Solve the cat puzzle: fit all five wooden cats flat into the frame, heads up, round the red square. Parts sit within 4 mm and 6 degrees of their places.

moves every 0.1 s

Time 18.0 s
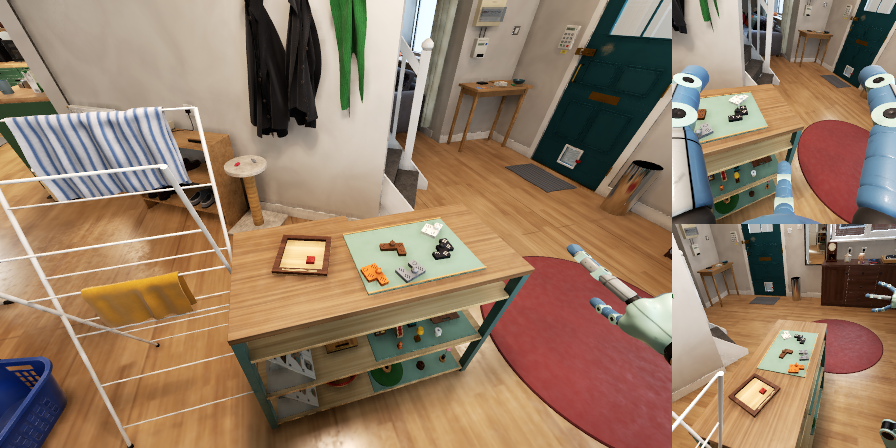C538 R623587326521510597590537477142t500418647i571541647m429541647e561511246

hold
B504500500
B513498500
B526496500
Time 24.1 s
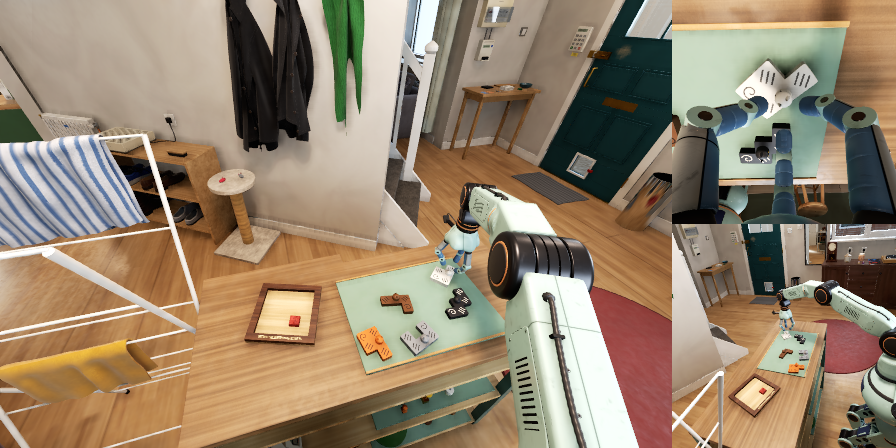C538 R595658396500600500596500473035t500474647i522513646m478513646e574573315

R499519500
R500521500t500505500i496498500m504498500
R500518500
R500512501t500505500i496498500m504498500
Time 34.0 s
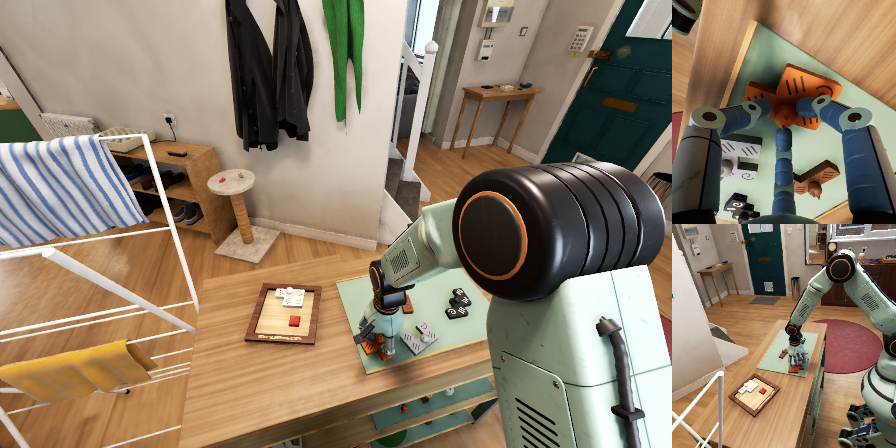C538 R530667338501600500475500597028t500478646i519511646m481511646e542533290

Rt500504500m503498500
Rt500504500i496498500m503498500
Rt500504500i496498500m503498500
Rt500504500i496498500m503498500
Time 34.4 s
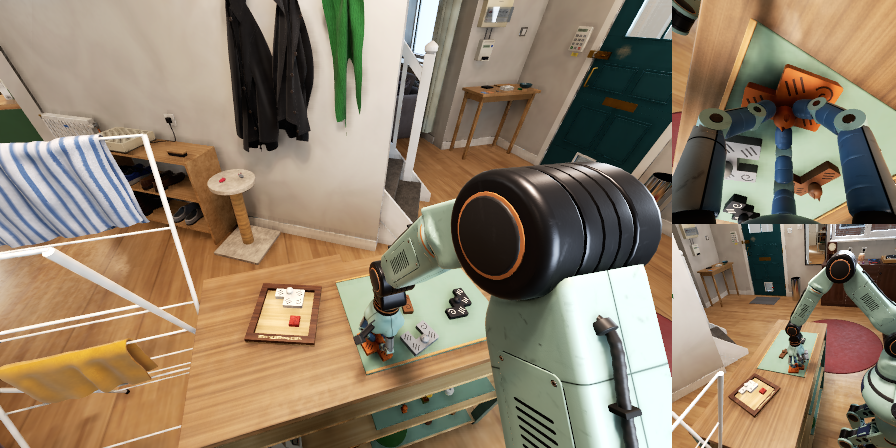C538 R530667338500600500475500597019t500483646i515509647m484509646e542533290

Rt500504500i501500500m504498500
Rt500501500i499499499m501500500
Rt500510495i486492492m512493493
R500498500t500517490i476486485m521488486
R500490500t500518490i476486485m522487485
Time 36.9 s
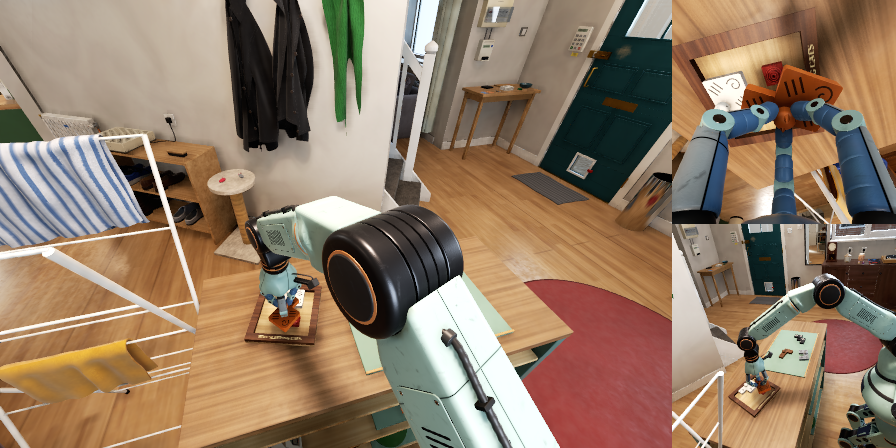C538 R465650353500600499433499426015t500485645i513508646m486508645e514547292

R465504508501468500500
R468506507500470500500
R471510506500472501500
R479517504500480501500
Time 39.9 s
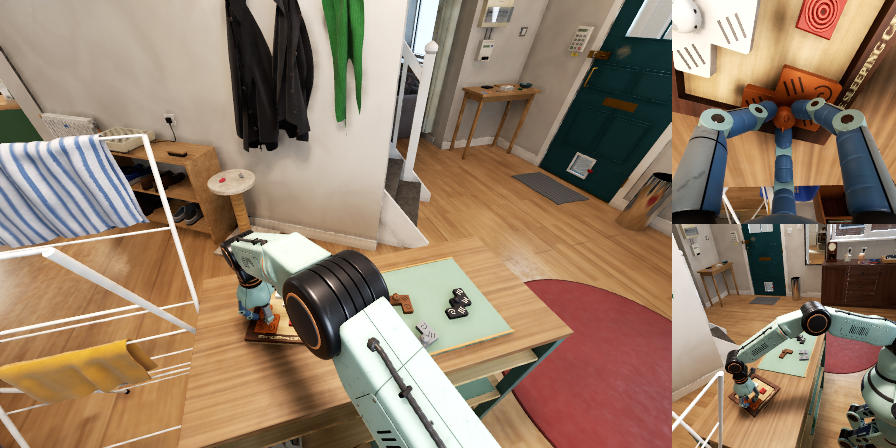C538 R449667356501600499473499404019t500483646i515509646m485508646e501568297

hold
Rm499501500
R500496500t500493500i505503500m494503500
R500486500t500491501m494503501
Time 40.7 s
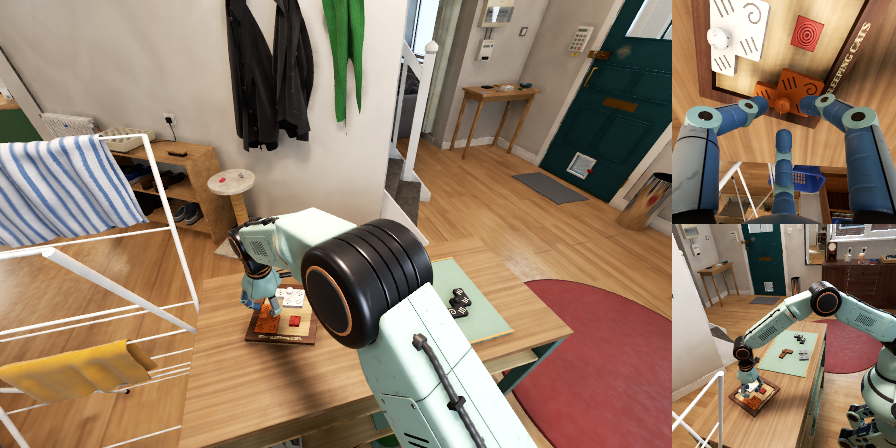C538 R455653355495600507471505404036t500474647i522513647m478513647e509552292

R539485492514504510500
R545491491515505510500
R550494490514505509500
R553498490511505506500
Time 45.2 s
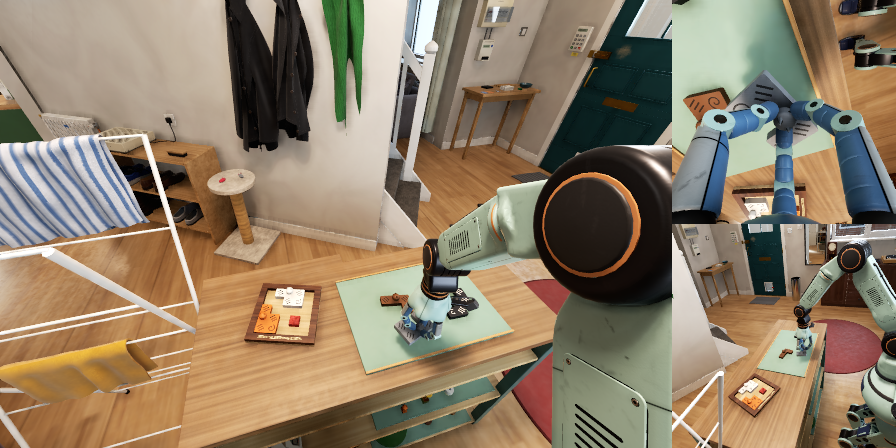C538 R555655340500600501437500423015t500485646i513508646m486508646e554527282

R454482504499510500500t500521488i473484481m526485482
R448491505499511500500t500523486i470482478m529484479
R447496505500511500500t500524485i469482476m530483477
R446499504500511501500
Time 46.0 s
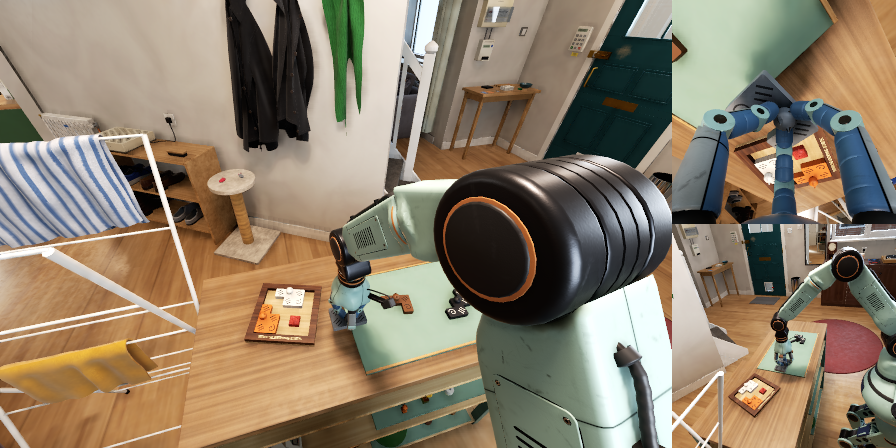C538 R507649344500600500414500449015t500486646i513508646m486508646e536530284

R446500505501511501500
R447501505501511500500
R447503504500511500500t500522487i472483479m527485480
R448507504500511501500t500518490i476486484m523487485
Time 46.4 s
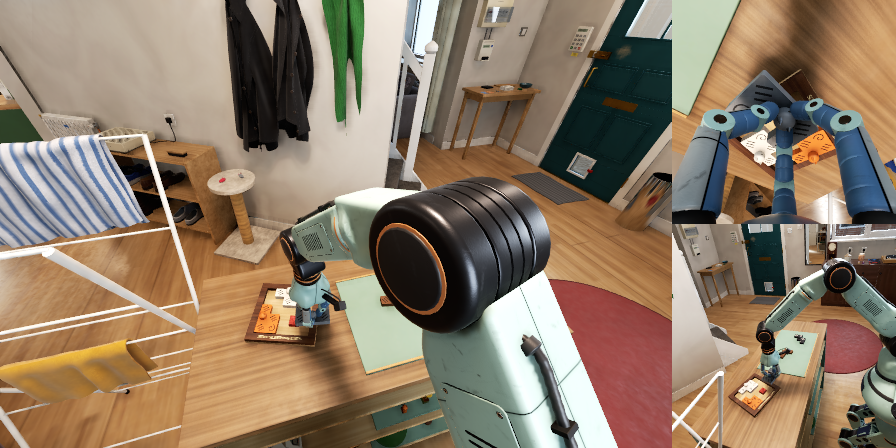C538 R484650346501600500407501464015t500486646i513508646m486509646e524536287

R454511504500510501500t500520488i473484481m526486482
R468518503500507501500t500523486i470483477m529484478
R483524502t500522487i472483479m527485480
R493522501501501501500t500523486i470483477m529484478
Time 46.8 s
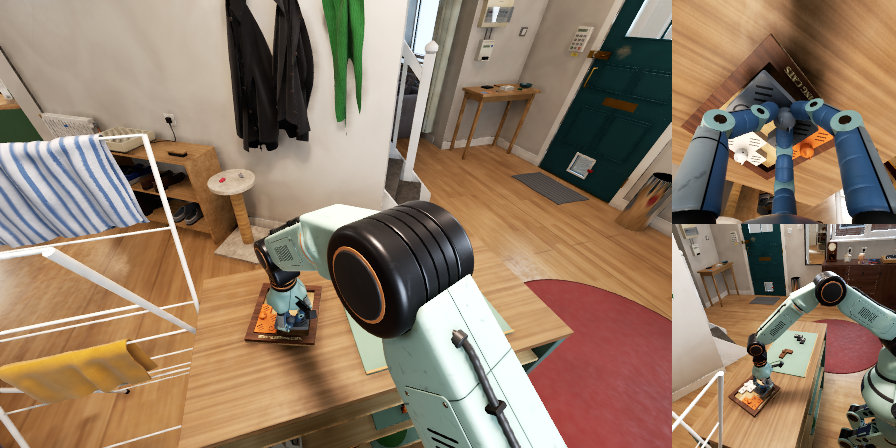C538 R472657347501600500404501472015t500486646i513508646m486509646e515545291

R498516500t500522487i472483479m527485480
Rt500523486i470483477m528484478
R501502500t500517490i476486484m523487485
Rt500517491i477487485m522488486
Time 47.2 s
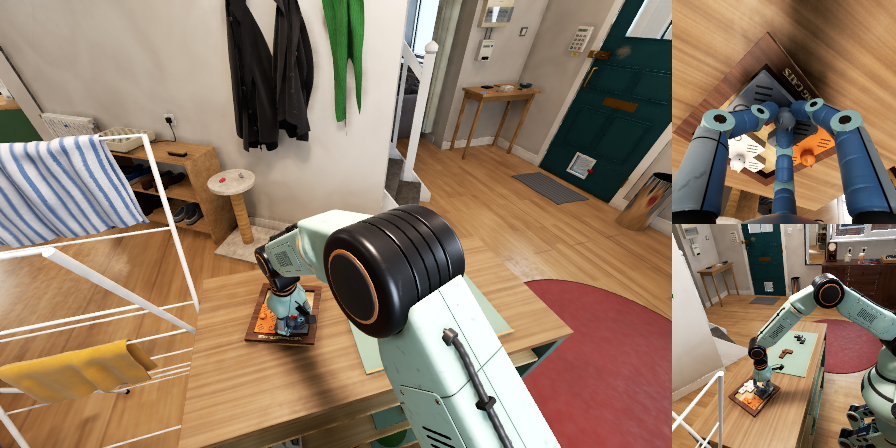C538 R471662347500600501404500473015t500485646i513508646m486509646e514547292

hold
R500501500
R500503500498502500500
R501505500497503500500
R501505501498502500500
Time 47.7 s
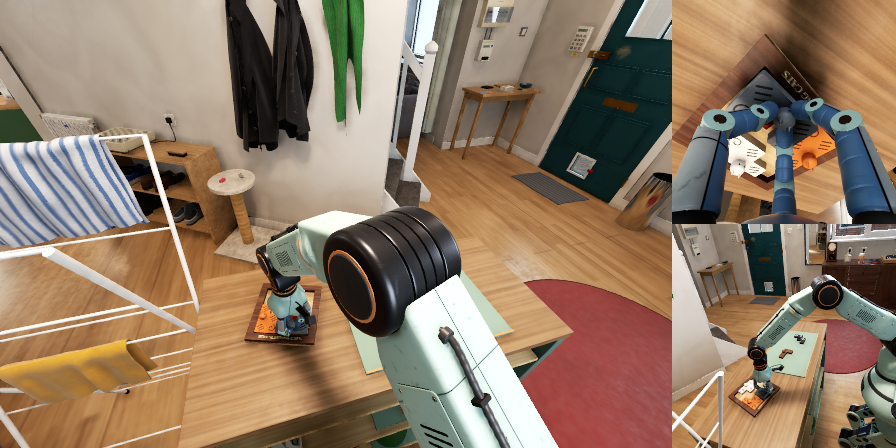C538 R472663347500600498403500475015t500485646i513508646m486509646e514548293

R500505500
R500506500
R500506500
R500505500
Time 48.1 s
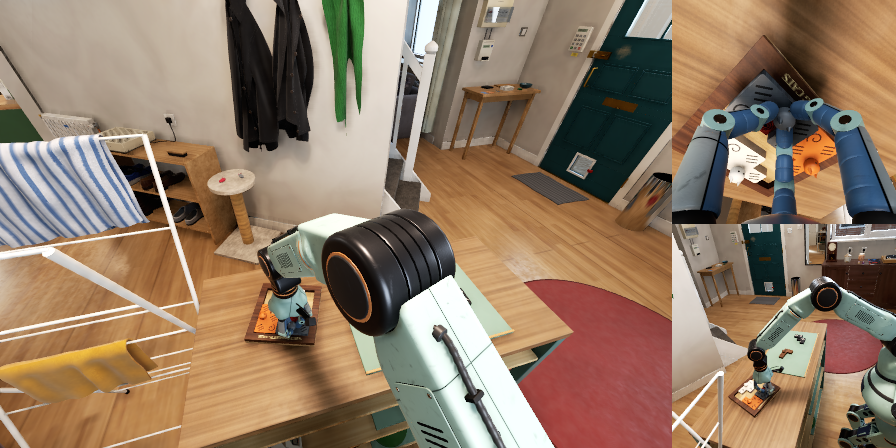C538 R472665347500600498403500475015t500485646i513508646m486509646e514550294

R500505500
R500504500
R500503500
hold
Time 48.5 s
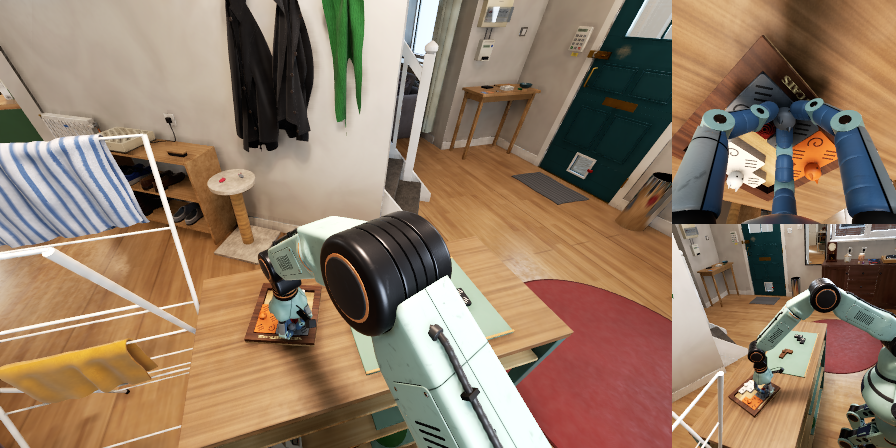C538 R472667347500600498403500475015t500485646i513508646m486509646e513551294

Rt500518490i475486484m523487485
R500500500t500519489i475486483m524487484
Rt500517491i477487485m522488486
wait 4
R500500499t500510495i486492493m513493493
Rt500501500i499499500m501499500
Rt500498500i502501500m498501500
Rt500496500i503502500m497502500
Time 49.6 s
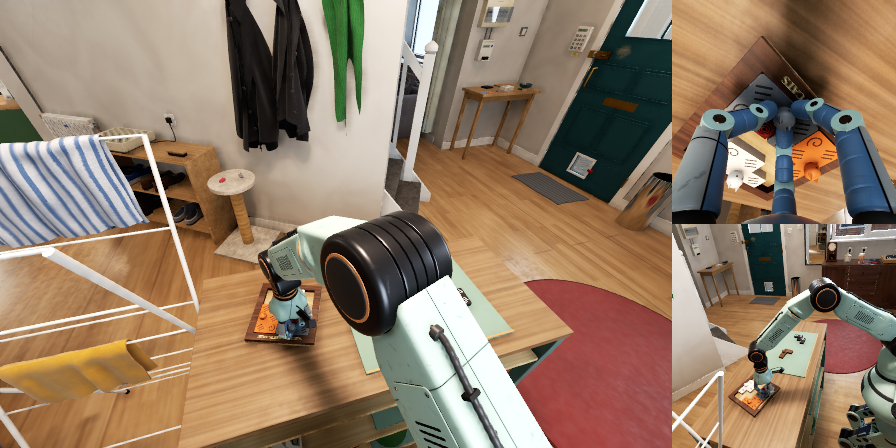C538 R472667347500600498403500475019t500484647i515508647m484509646e513550294

hold
Ri502501500
Rm499501500
Rt500499500
R500496500t500493500i505503500m495503500
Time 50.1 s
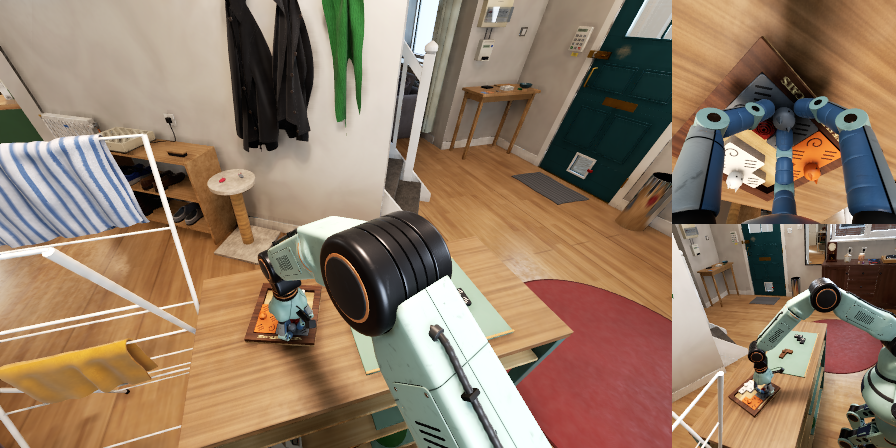C538 R472667346500600498403500475024t500481646i517510647m482511646e513550294

R500488500t500491500m494503500
R504476501503499501500t500494501m496502501
R512466503507497504500
R524464507514494508500t500501501
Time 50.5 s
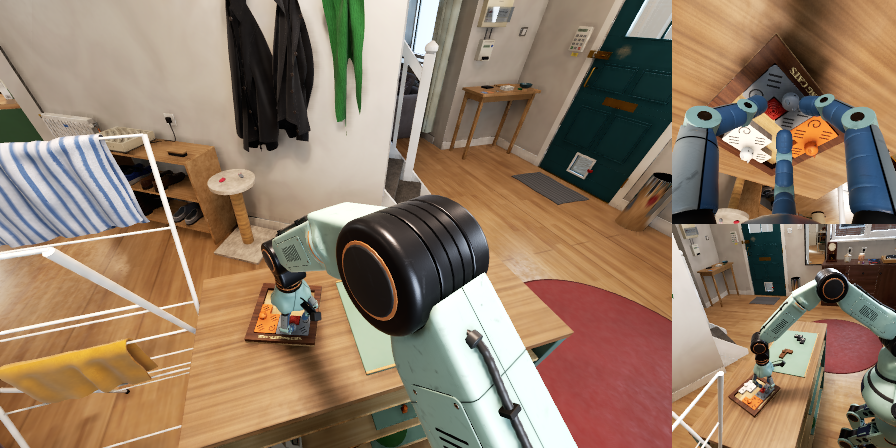C539 R474657347497600503404498473036t500473647i522513647m478513647e518543290

R537472510521491509500t500501500
R547482512524489508500
R551490513521488503500
R553496515516488498500
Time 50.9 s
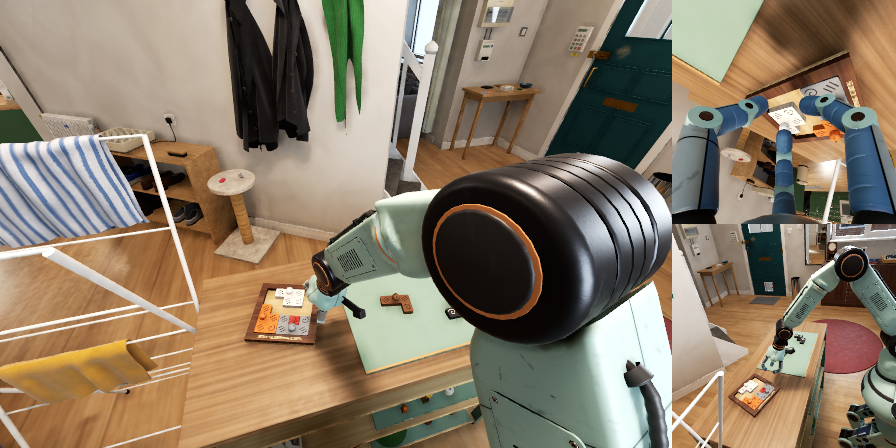C538 R495648354484592535410501456036t500474647i522513647m478513647e532528281

R553499517510488493500
R554500519506488490500
R554500519503488490500
R555500519500488489500
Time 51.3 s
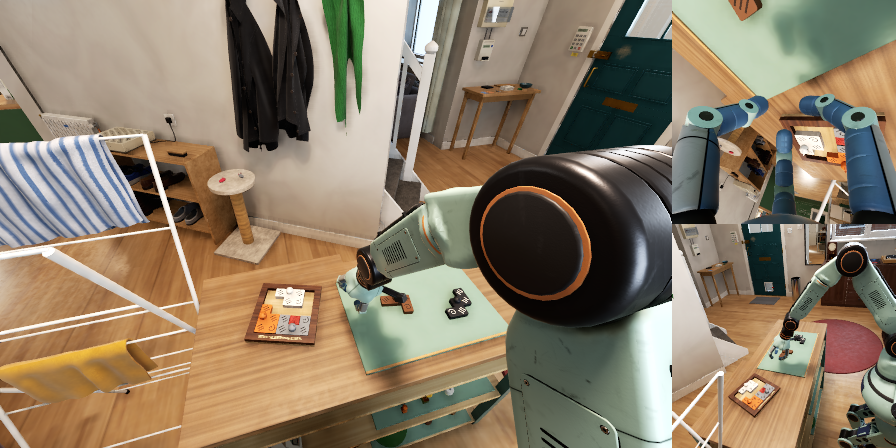C538 R519648362489591539421516441036t500474647i522513647m478513647e541527281

R555501519494488488500
R551503518487488488500
R546506518481489490500
R537510515480491493500
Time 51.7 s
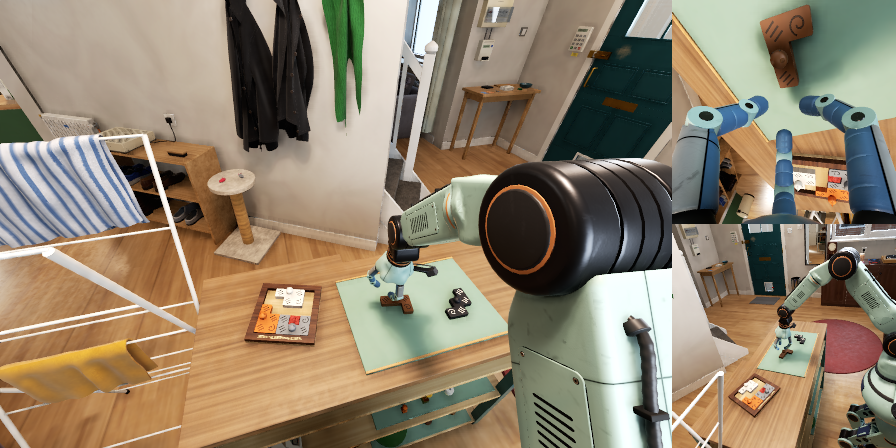C538 R540650369497598518435512425036t500474647i522513647m478513647e548532289

R529514512481492495500
R520515508486495497500
R511514504492498499500
R505510501497499500500
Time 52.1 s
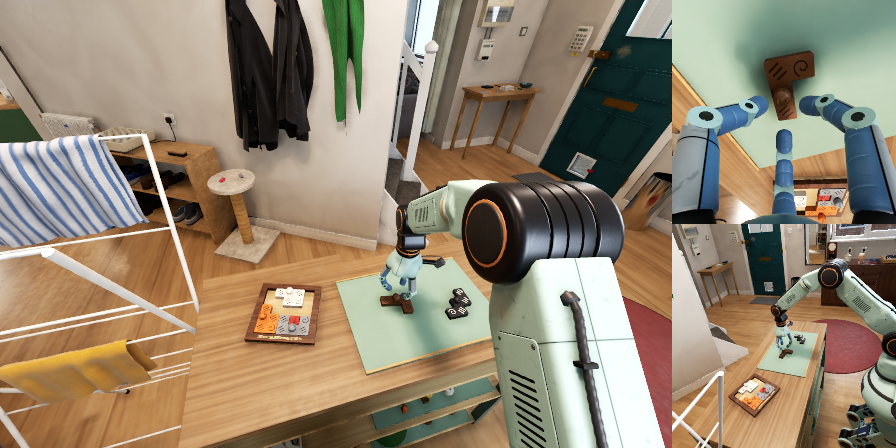C539 R547656371500600500440500420036t500474647i522513647m478513647e551543300

R501505500
hold
hold
hold
R499506501
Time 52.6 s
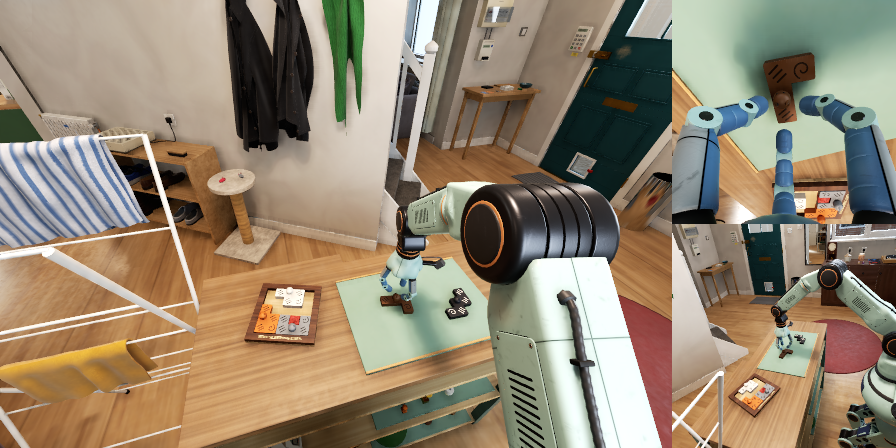C538 R547657371500600500441500420036t500474647i522513647m478513647e551544301

R499513502500500499500
R499518502
R499519502t500506500i495497500m505497500
R500516500
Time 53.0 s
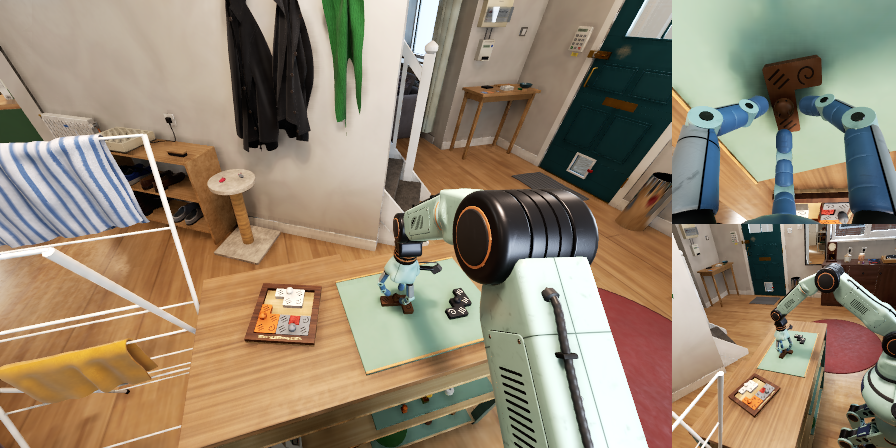C538 R547664372501600500441500420034t500475647i521512647m478513647e550548304

R500511500t500506500i495497500m505497500
R500506500t500506500i495497500m505497500
Rt500506500i495497500m505497500
Rt500506500i495497500m505497500
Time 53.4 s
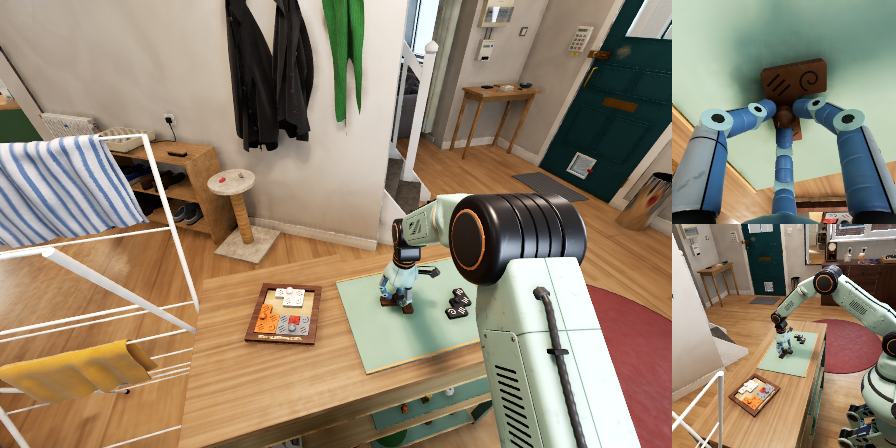C538 R547667372501600500441500420020t500483647i516509647m484509647e550549305

Rt500502499i498499499m501499499
Rt500511494i486492492m513492492
Rt500520488i475485482m525485483
Rt500526483i468481474m532481475
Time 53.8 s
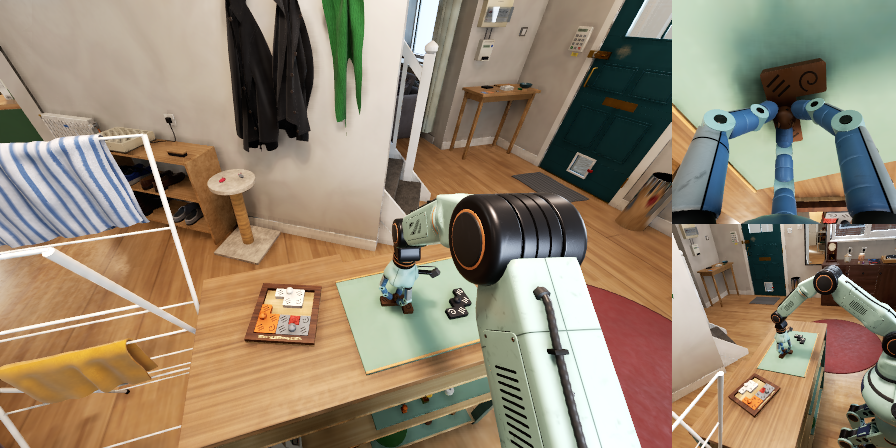C538 R547667372501600500441500420016t500485646i514508647m486508646e550549305

Rt500525484m531482476
R500498500t500520489i475485482m525485483
R500490500t500517491i477486485m522486485
R498479500500501500500
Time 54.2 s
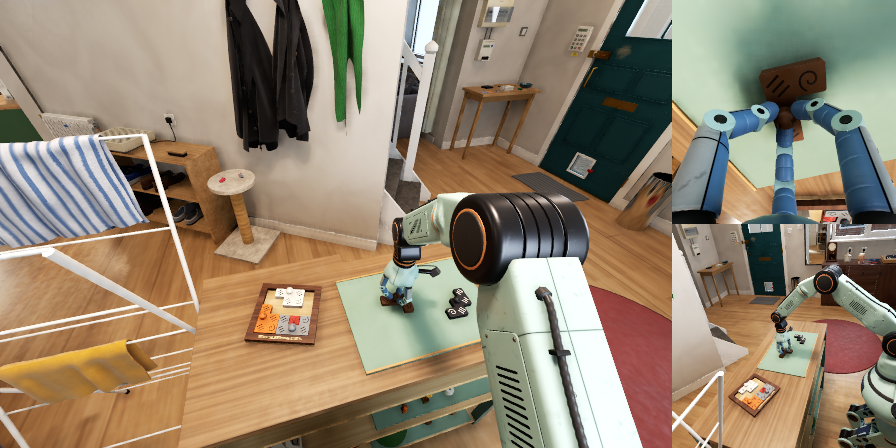C538 R547666372501600500441500420015t500486646i514508646m487509646e550548304

R487469499500509500500
R475465499500519500500
R465472499500527500500t500519490i475486483m524486484
R458483498499531500500t500521488i472484480m526484481
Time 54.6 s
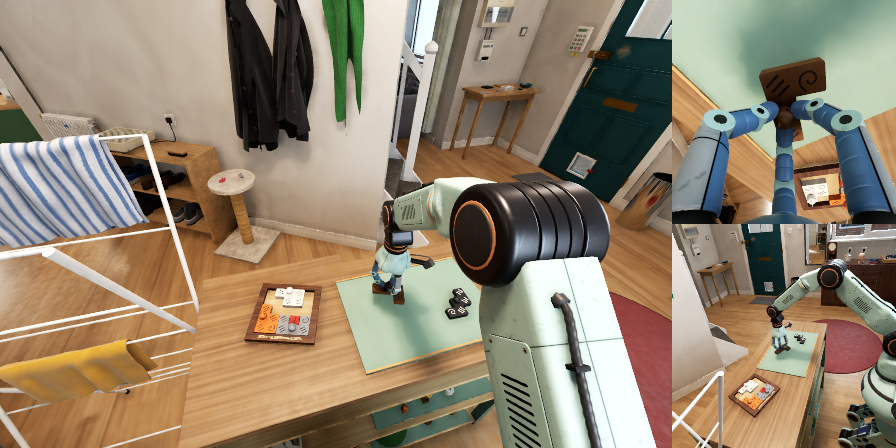C538 R537652372501600500422501437015t500485646i514508646m487508646e546542299

R455491498499533500500t500524486i470483477m529483478
R455496498500533500500t500525485i469482475m530482476
R455498499500533500500
R456500498500533500500
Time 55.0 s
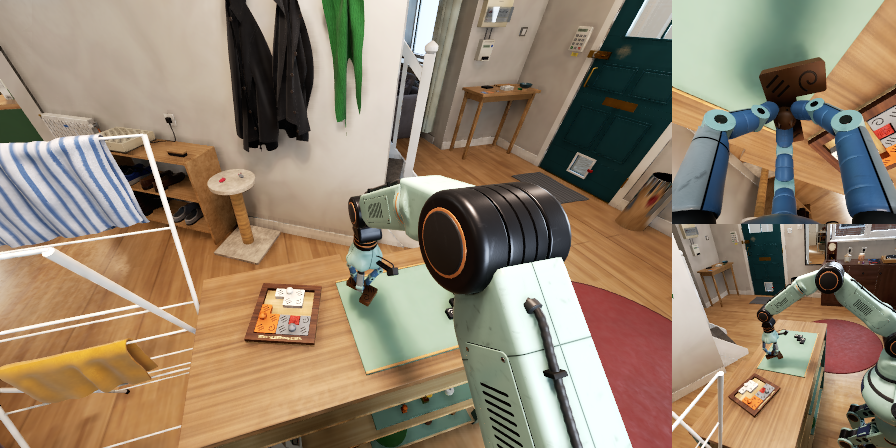C538 R518649371501600499402501481015t500486646i514508646m487508646e537543299

R455501498500534500500
R455501498500534501500
R455502498500534501500
R456503498500534500500
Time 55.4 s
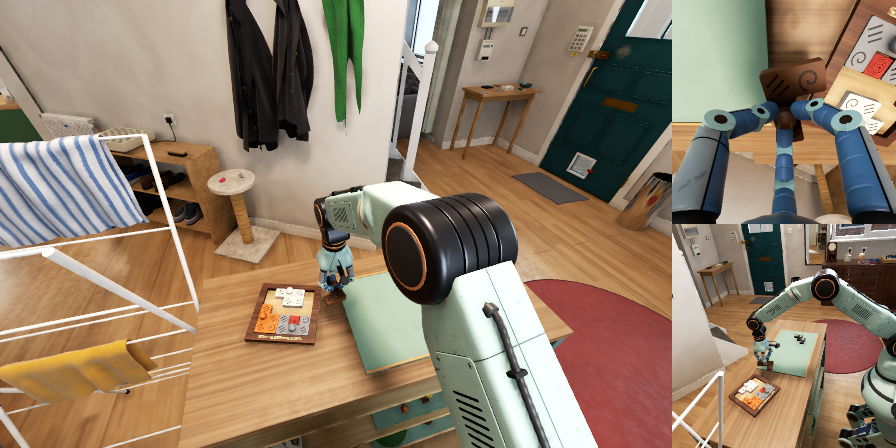C538 R498650370501600499405501532015t500486646i514508646m487508646e528548299

R458506498500532500500
R461510498500529500500
R473517499500520500500
R484523500501512500500
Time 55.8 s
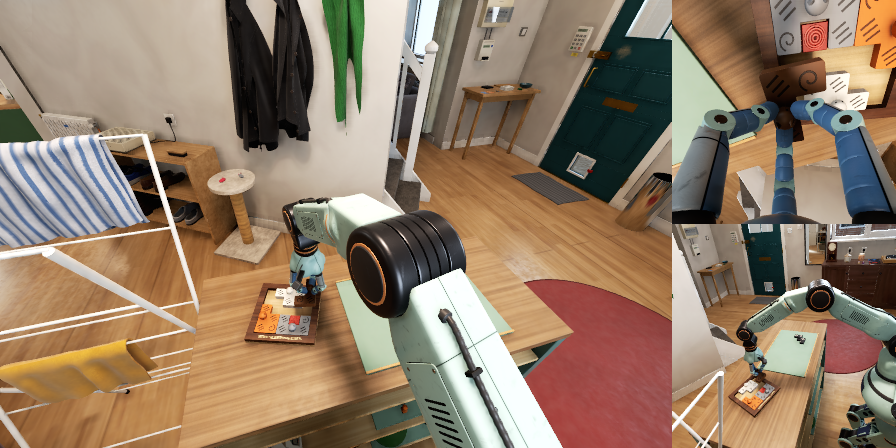C538 R482654369501600498426502567015t500486646i514508646m487508646e520555301

R493522500501506501500t500522487i471484479m527483480
R498516499t500517491i477487485m522486486
R501508500
R501502500
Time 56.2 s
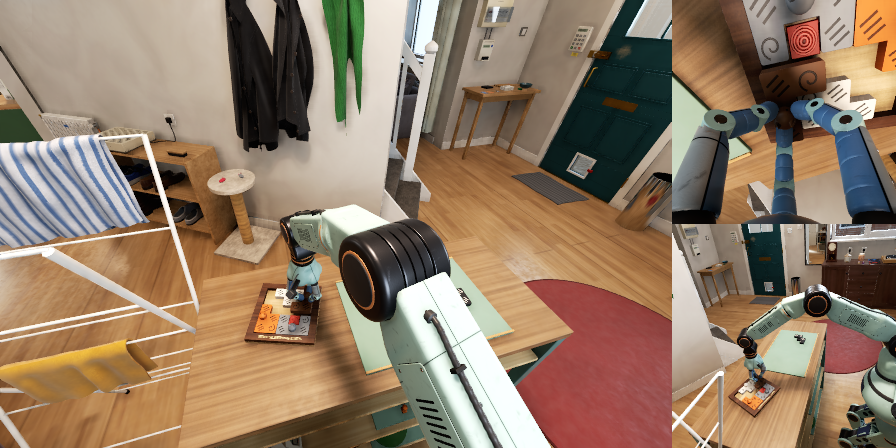C538 R480662369501600499429501571015t500485646i514508646m486508646e518559302

Rm522486485
hold
R500500500
R499502500500501500500
R499504499500502500500
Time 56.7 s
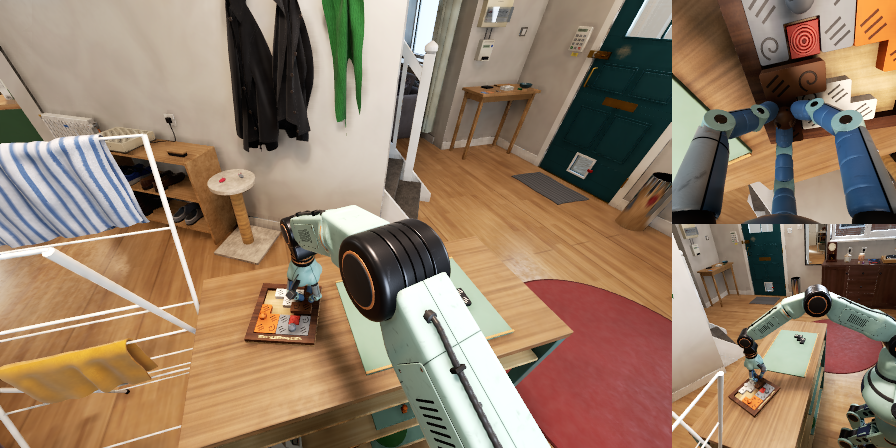C538 R480662369500600499430501571015t500485646i514508646m486508646e518559303

R499505499
R500506499
R500506500
R500506500
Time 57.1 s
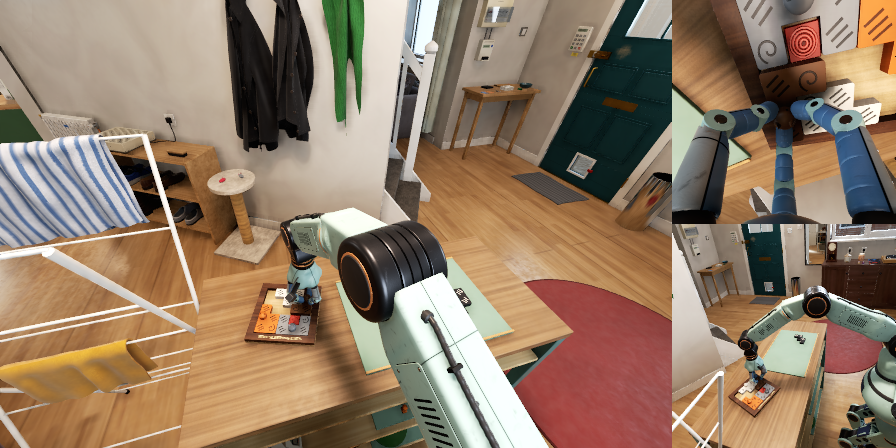C538 R480665369500600499431501572015t500485646i514508646m486508646e517560303

R500506500
R500505500
R500504500
hold
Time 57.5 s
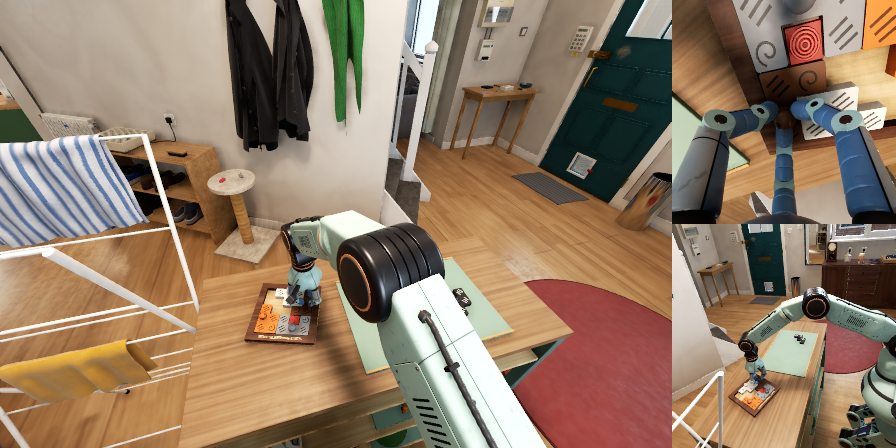C538 R480667369500600499431501572015t500485646i514508646m486508646e517561304

hold
R500500500
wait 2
Rt500510495i486492493m513492493
Rt500501500i499499500m501499500
Rt500498500i502501500m498501500
Rt500496500i503502500m497502500
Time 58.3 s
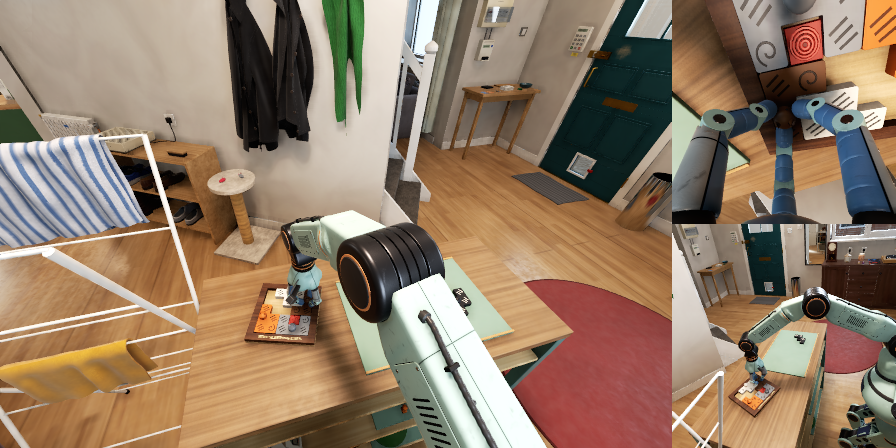C538 R480667369500600499431501572020t500483647i516509647m484509647e517561304

Ri503502499m497502499
hold
Rt500499500
Rt500498500
R500495500t500494500i504503501m495502501
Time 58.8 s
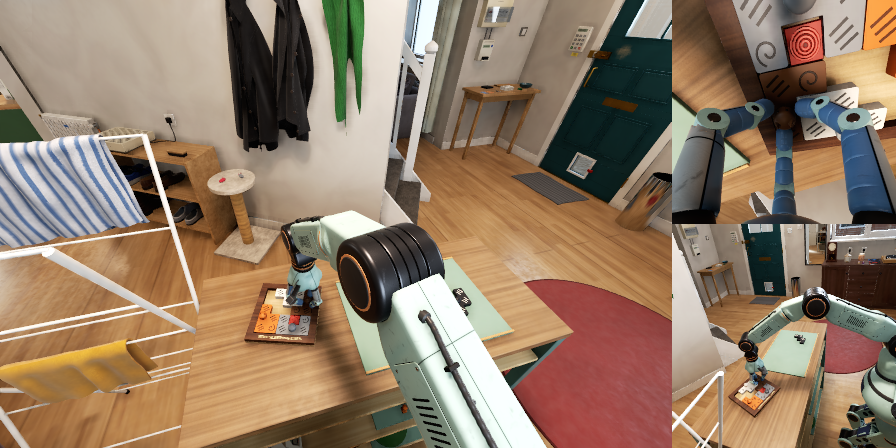C538 R480667369500600499431501572025t500480647i518511646m482511646e517561304

R500486500t500494500
R505475500502500501500i504502500
R515465499506499503500
R526465499511499505500i501500500
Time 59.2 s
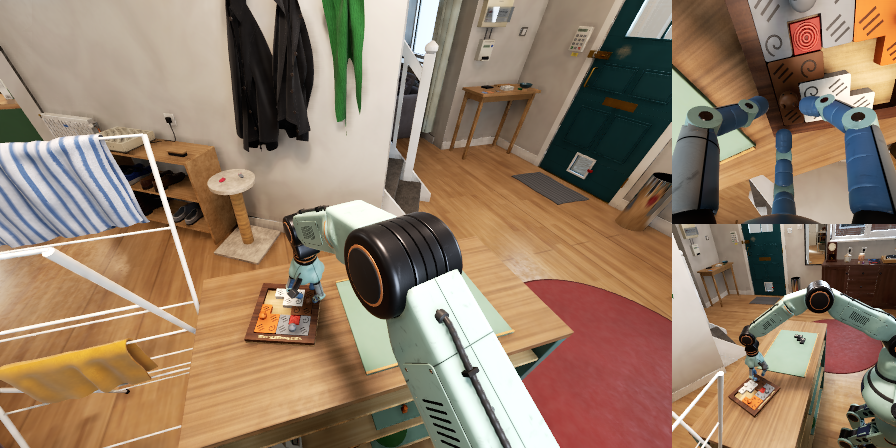C539 R483657368498600503430497571035t500474647i522513646m478513647e521553300

R535474499515499506500
R541485498517498506500
R548491498518498505500
R551496498516499503500
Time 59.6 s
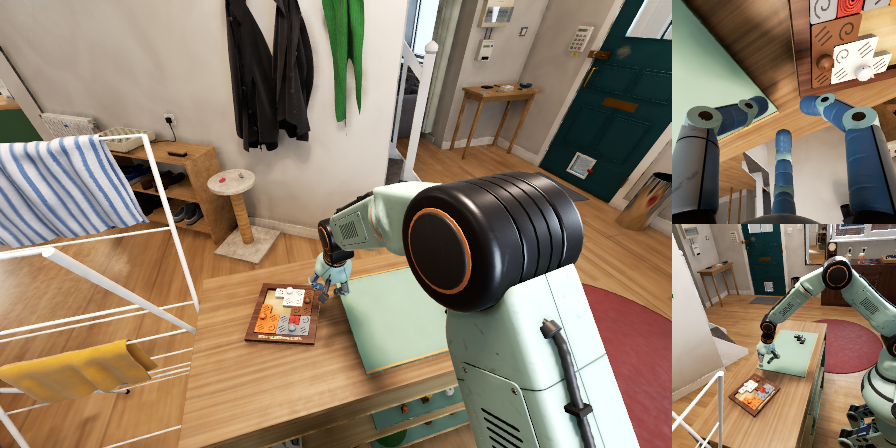C538 R500649369489596527430473566036t500474647i522513647m478513647e534535289

R554498499513499500500
R554500500509499497500
R554500501505499496500
R555500501502499495500
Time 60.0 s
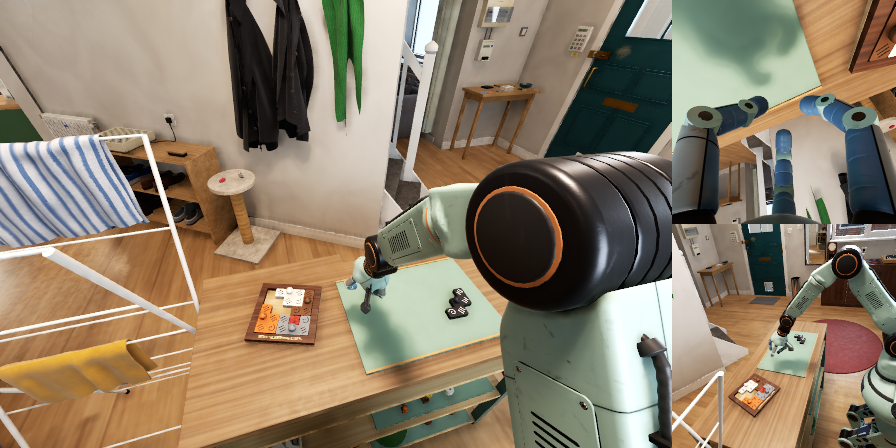C538 R524648369490591541428465560036t500474647i522513647m478513647e544529285

R555501500500500494500
R555500500500500494500
R555500501500499494500
R555500501498499494500
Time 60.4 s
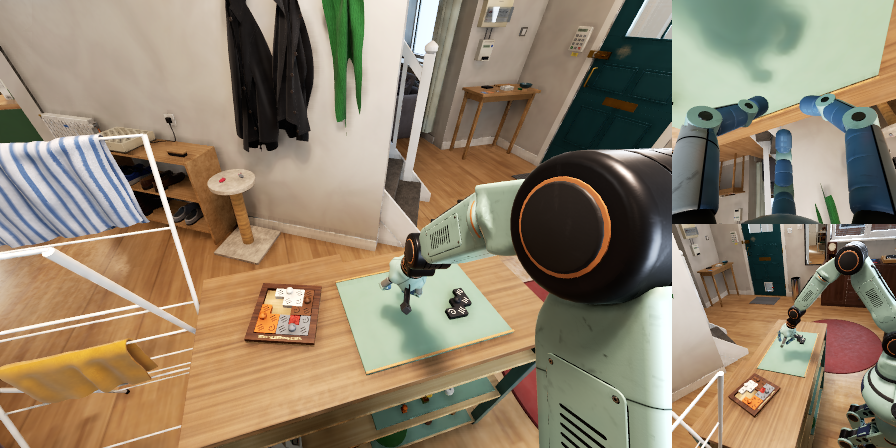C538 R545648369496591542425470559036t500474647i522513647m478513647e552528284

R556500501495499494500
R556500501491499495500
R555501502487499496500
R553504503484499497500
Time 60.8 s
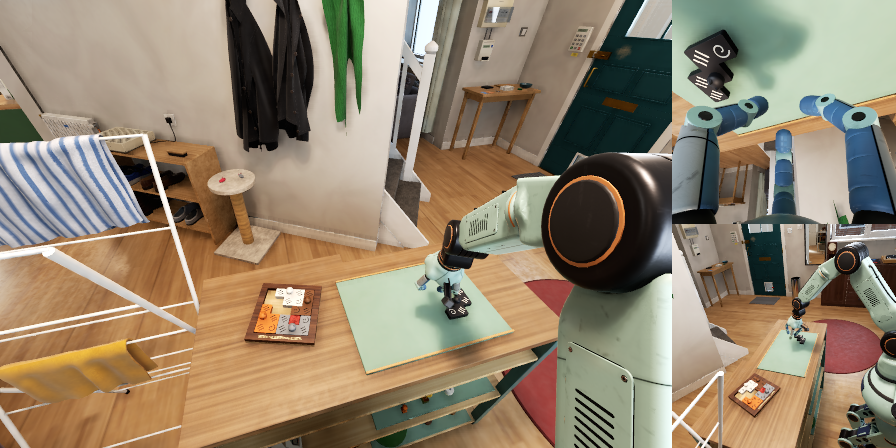C538 R572648369502595530422483560036t500474647i522513647m478513647e560530287

R546506503482499499500
R540509502483499501500
R532513502485499502500
R522515501489500502500
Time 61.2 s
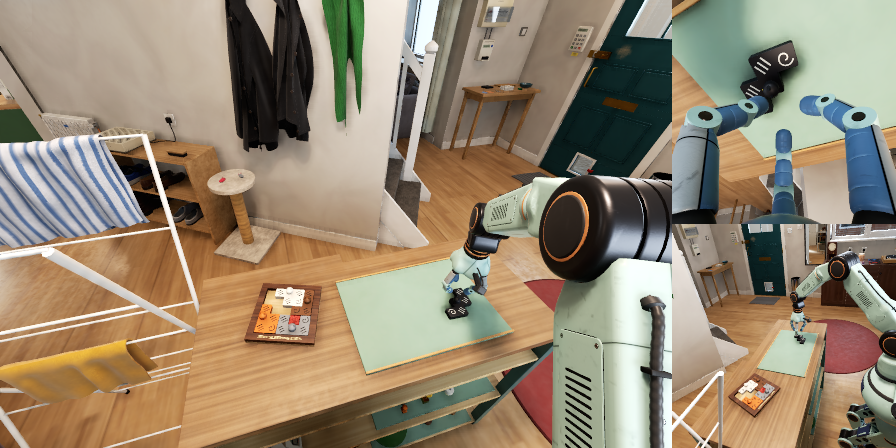C539 R588652369501600508421496561036t500474647i522513647m477513647e569541297

R513515501494500501500
R505511500
R501506500
hold
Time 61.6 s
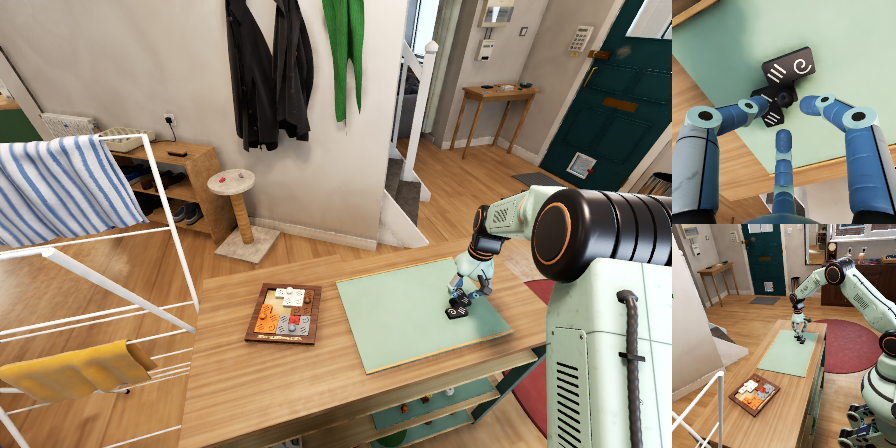C538 R593657369500600500421500561036t500474647i522513647m477513647e572546301

R500500500
hold
R500503500499500500500
R500509500
R499514500
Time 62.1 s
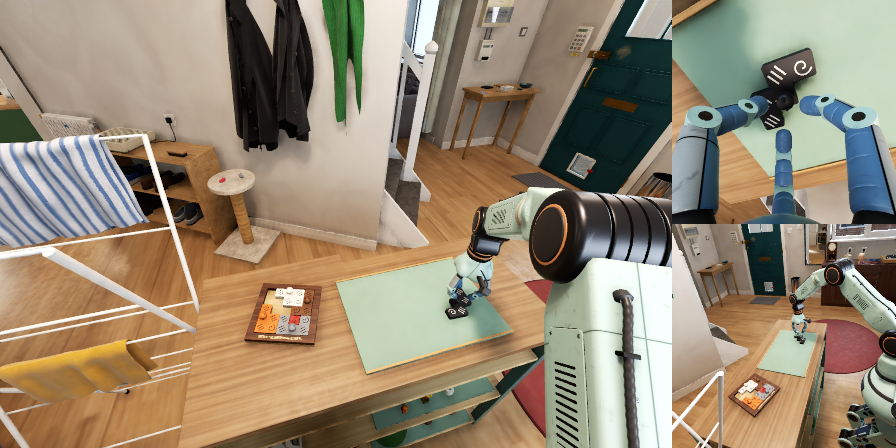C538 R593659369500600499421500561036t500474647i522513647m477513647e572547301

R499517500
R500518500t500505500i495497500m505497500
R500514500
R500508500t500505500i495497500m505497500
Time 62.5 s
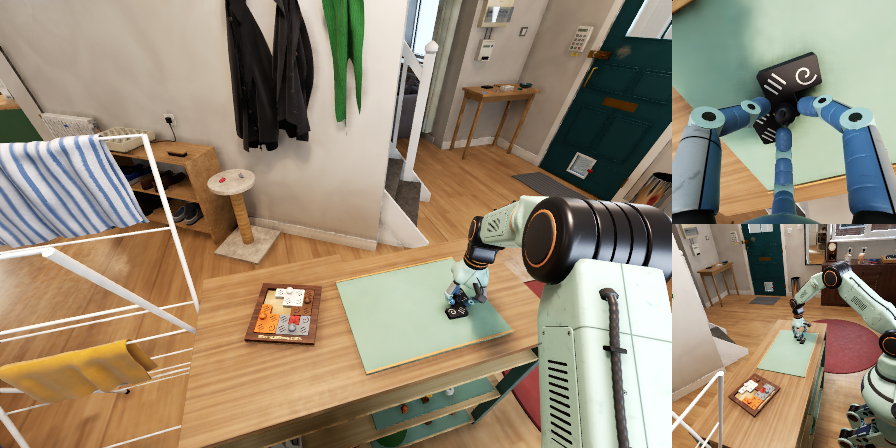C538 R593666369500600499421500561029t500478647i519511647m480511647e572551304

R500503499t500505500i495497500m505497500
Rt500505500i495497500m505497500
R500500500t500505500i495497500m505497500
Rt500505500i499500499m501500499
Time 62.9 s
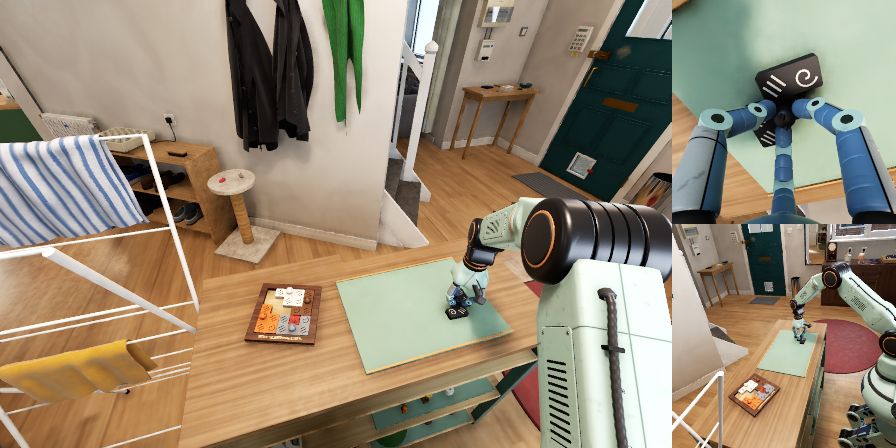C538 R593667369500600499421500561019t500483647i515508648m485508648e573551304

Rt500503499i494497497m507497497
Rt500513493i481490489m519489489
Rt500521487i471483479m530483479
Rt500525484i467481474m533481474
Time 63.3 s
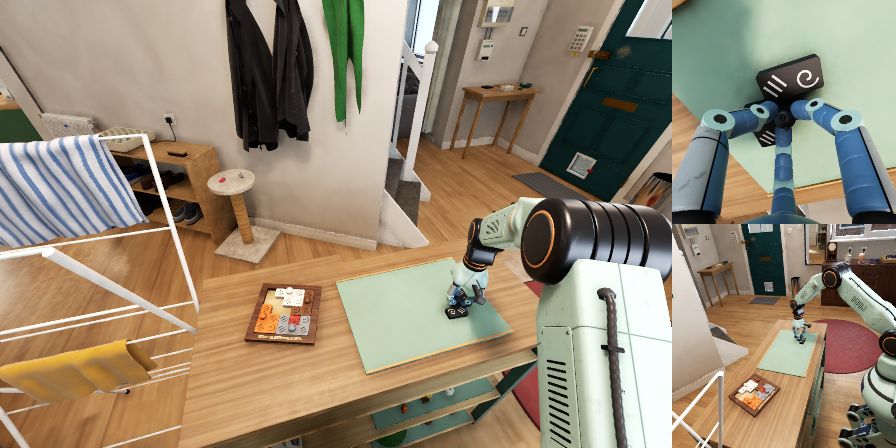C538 R593667369500600499421500561015t500485646i514508646m486508647e572551304

R500495500t500524485i468482475
R500486500
R494475500500502499500
R482466500500507499500
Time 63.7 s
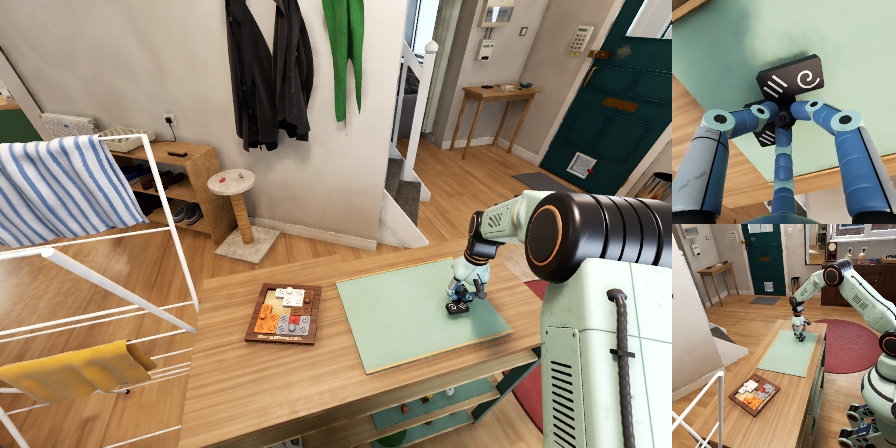C539 R591659369501600500422501563015t500486646i513508646m486508647e571548302

R467465500500513500500
R454475500500518500500
R445486500500521500500
R442494501500522500500
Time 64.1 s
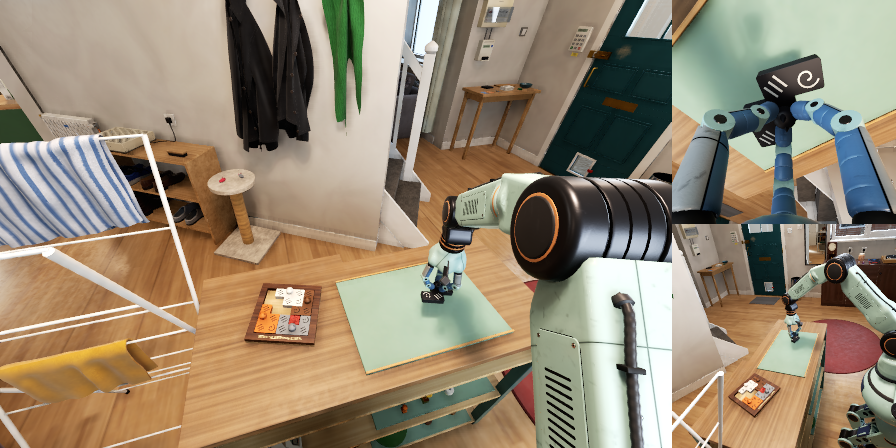C538 R570650369501600500442501581015t500486646i513508646m486508647e562540297

R441498501500523501500
R440499501500524501500
R441500500500523501500
R441501500500523500500
